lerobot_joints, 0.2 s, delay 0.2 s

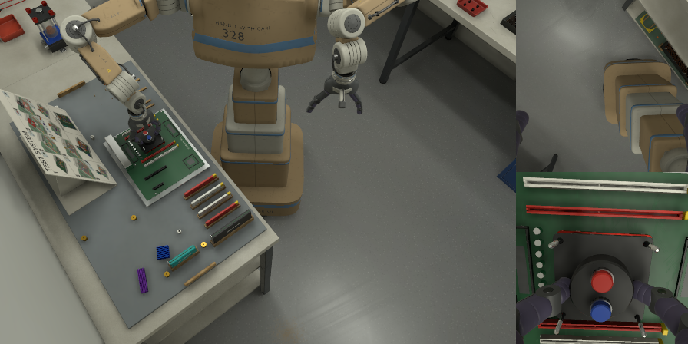R joints 90 60 -116 114 -67 -10 12, 302 -384 66, -2 -2 -100, -64 77 0, 47, tips 0 -32 145, 0 31 146. L joints 143 28 -124 105 -73 42 -110, 368 255 360, 0 0 -100, 0 -100 0, 126, tips 0 75 146, 0 -74 147. Torso joints 557. Base. Camera 1130 63 1388, -47 -2 -88, -4 100 0
{"right_j1.pos": 90.1, "right_j2.pos": 60.0, "right_j3.pos": -115.7, "right_j4.pos": 113.5, "right_j5.pos": -67.1, "right_j6.pos": -10.3, "right_j7.pos": 12.1, "right_grip.pos": 37, "right_thumb_x.pos": 0.0, "right_thumb_y.pos": -32.3, "right_thumb_z.pos": 145.5, "right_index_x.pos": 0.0, "right_index_y.pos": 30.9, "right_index_z.pos": 146.0, "left_j1.pos": 143.2, "left_j2.pos": 27.7, "left_j3.pos": -124.3, "left_j4.pos": 105.1, "left_j5.pos": -72.8, "left_j6.pos": 41.9, "left_j7.pos": -110.5, "left_grip.pos": 100, "left_thumb_x.pos": 0.0, "left_thumb_y.pos": 74.6, "left_thumb_z.pos": 146.0, "left_index_x.pos": 0.0, "left_index_y.pos": -74.0, "left_index_z.pos": 146.6, "t1.pos": 556.6, "forward.pos": 0.0, "left.pos": 0.0, "turn_left.pos": 0.0}

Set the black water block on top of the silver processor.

{"right_j1.pos": 90.3, "right_j2.pos": 60.2, "right_j3.pos": -115.6, "right_j4.pos": 113.7, "right_j5.pos": -67.3, "right_j6.pos": -10.2, "right_j7.pos": 12.3, "right_grip.pos": 33, "right_thumb_x.pos": 0.0, "right_thumb_y.pos": -32.8, "right_thumb_z.pos": 145.5, "right_index_x.pos": 0.0, "right_index_y.pos": 31.6, "right_index_z.pos": 146.1, "left_j1.pos": 143.2, "left_j2.pos": 27.7, "left_j3.pos": -124.3, "left_j4.pos": 105.0, "left_j5.pos": -72.8, "left_j6.pos": 41.9, "left_j7.pos": -110.5, "left_grip.pos": 100, "left_thumb_x.pos": 0.0, "left_thumb_y.pos": 74.6, "left_thumb_z.pos": 146.0, "left_index_x.pos": 0.0, "left_index_y.pos": -74.0, "left_index_z.pos": 146.6, "t1.pos": 556.4, "forward.pos": 0.0, "left.pos": 0.0, "turn_left.pos": 0.0}
